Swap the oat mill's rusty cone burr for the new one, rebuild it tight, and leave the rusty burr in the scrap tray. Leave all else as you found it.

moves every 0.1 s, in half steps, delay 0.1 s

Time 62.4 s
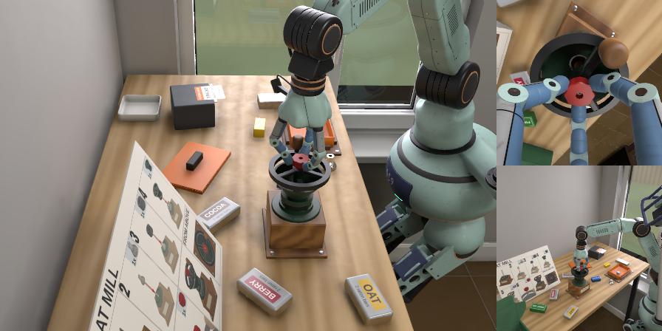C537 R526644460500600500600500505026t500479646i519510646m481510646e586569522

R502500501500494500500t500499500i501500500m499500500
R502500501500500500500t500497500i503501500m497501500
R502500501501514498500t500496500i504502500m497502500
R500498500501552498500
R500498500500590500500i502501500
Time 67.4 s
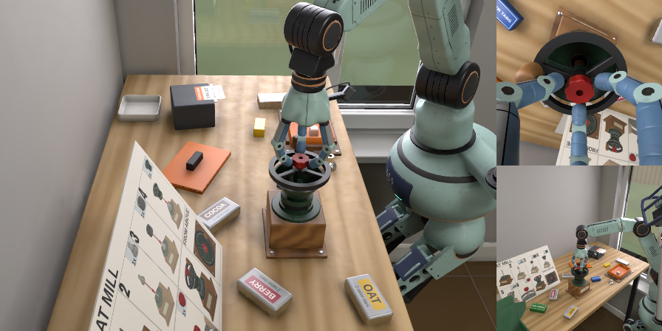C537 R527643460500600500482499402038t500473647i523514647m476513647e586569523

R500504500500610500500t500505500i496497500m504498500
R500504500500610500500
R500504500500604500500t500505500i496497500m504498500
R500502500500566500500t500505500i496497500m504497500
R500500500500530500500t500505500i499500500m504497500
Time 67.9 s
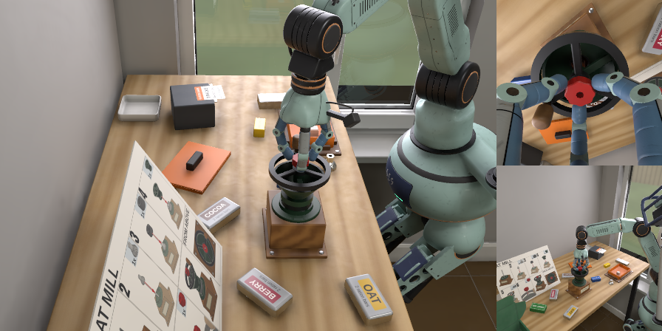C537 R527644460500600500407500464031t500477647i521512647m480512647e586569522

R500500500500504500500t500502499i496498499m503498499
R500500500500486500500t500507496i490495495m509494495
R500502500500448500500t500511494i484491492m514491492
R500500500500410500500t500509496i487493494m511493494
R502498501500392500500t500509496i488492494m512493494
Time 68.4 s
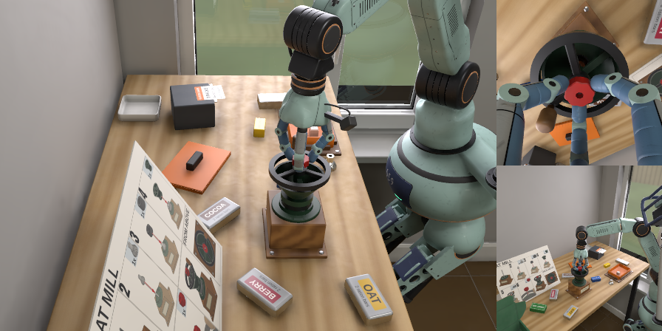C537 R527644460500600500408500460027t500479646i519511646m481511646e586569522

R502498501500392500500t500510495i487491493m514492493
R500498500500390500500t500512495i485490492m516491492
R500498500500388500500i485489492
R500498500500390500500
R500498500500390500500
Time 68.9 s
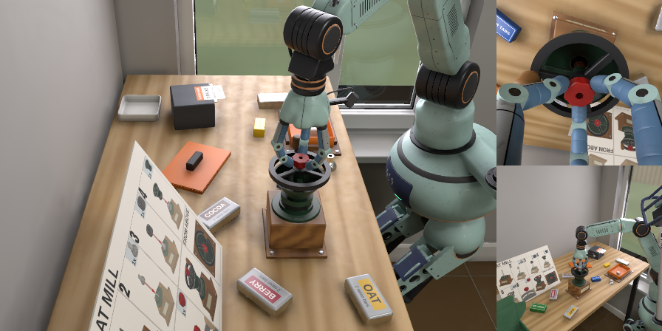C537 R527644460500600500487500401026t500479646i519512646m481511646e586569522

R502498501500392500500
R502498501498390499500
R502498501498390499500
R499498502500390500500
R500498500500390500500
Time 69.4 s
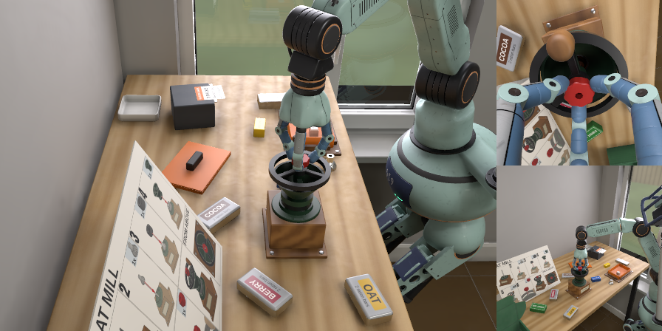C537 R527644460500600500579500439026t500479646i518511646m481511646e586569522

R502498501500398500500
R502500501499436502500
R502500501500476500500
Ri486489492
hold
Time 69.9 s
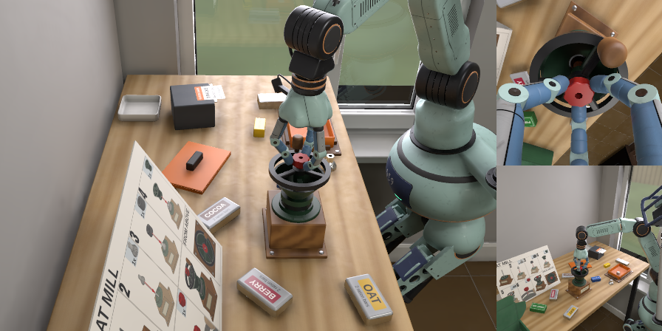C537 R527644460499600500600501505026t500479646i518511646m481510646e586569522

Rt500510496i490491495m513494494
R500500500500496500500t500503499i496497499m504498499
R500500500500494500500t500499500i501501500m499500500
R500500500500500500500t500497500i502502500m497501500
R500500500500514500500t500496500i504502500m496502500
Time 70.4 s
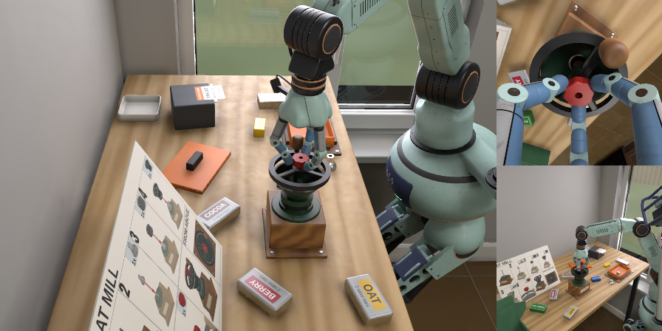C537 R527644460500600500600500508029t500477647i520512647m480511647e586569522

R500498500500550500500
R500496500500588500500i502501500
R500496500500608500500t500498500i501501500m499501500
R500496500500610500500
R500496500500608500500i501500500m500501500
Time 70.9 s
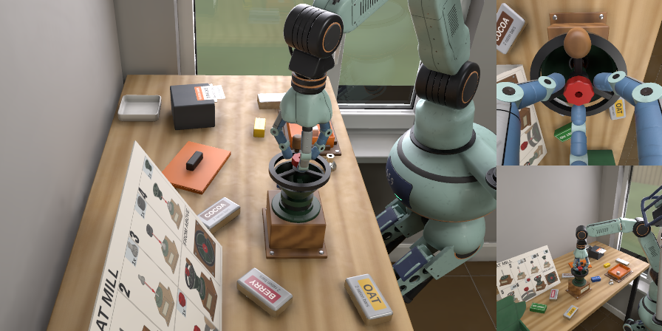C537 R527643460500600500582500443037t500473647i523514647m476513647e586569522

R500498500500610500500i501500500
R500498500500610500500
R500500500501610498500
R500502500501610498500
R500502500500610500500
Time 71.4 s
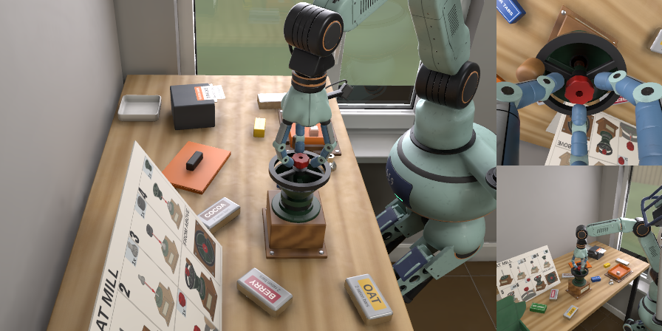C537 R527643460500600500502500400038t500473647i524514647m477513647e586569522

R500502500500612500500
R500504500500610500500t500505500i495497500m505497500
R499506502500610500500
R499504502500604500500t500505500
R500502500500568500500t500505500i495497500m505497500
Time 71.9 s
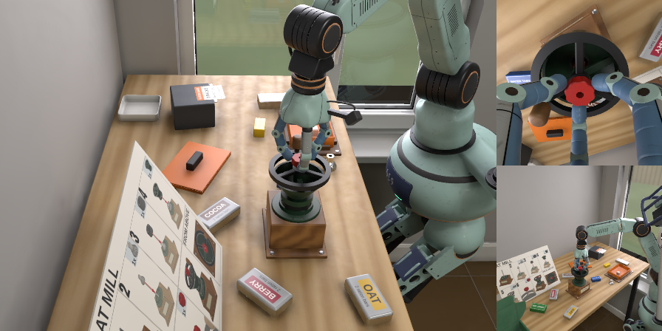C537 R527644460500600500415500448032t500476647i521512647m479512647e586569522

R500500500500528500500t500501500i499500500m505497500
R500500500500504500500t500503499i494498498m505497498
R500502500500486500500t500508496i488495494m511493494
R500502500500448500500t500510496i485494493m512492493
R500500500500410500500i486494494
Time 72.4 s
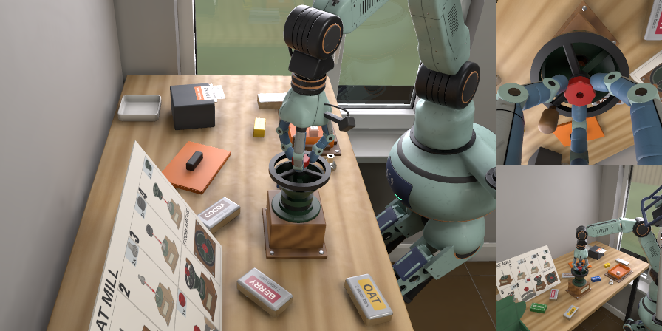C537 R527644460500600500405500467027t500478647i520510647m482510647e586569522

R500498500500394500500t500509496m513493493
R500498500500392500500t500511495i486492493m515492492
R500500500500390500500t500512495i484491492m517492491
R500500500500388500500m518491491
R500498500500388500500t500512495
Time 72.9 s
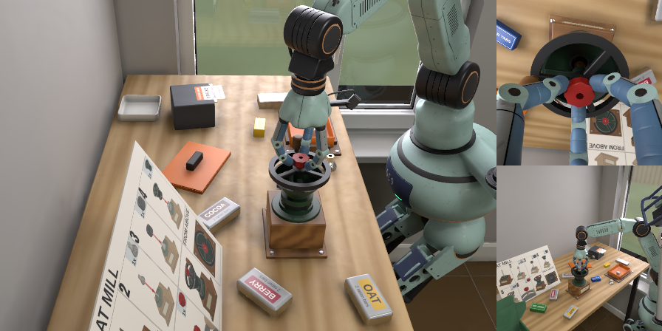C537 R527644460500600500476500403026t500479646i519510646m481510647e586569522

R500498500500390500500
R500498500500390500500
R500498500500390500500
R502500501500390500500
R502498501498390499500
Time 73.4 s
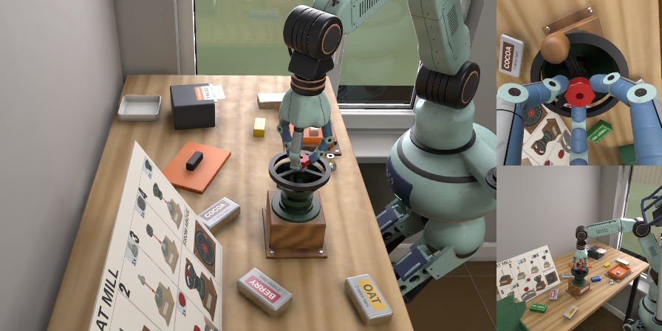C537 R526644460500600500573500431026t500479646i519510646m481510647e586569522

R502498501498390499500
R502500501500396500500t500509496i488493494m514494493
R502500501500432500500t500503499i496498498m505498498
R502500501500472500500t500499500i501501500m499501500
R502500501500496500500t500497500i503502500m497502500
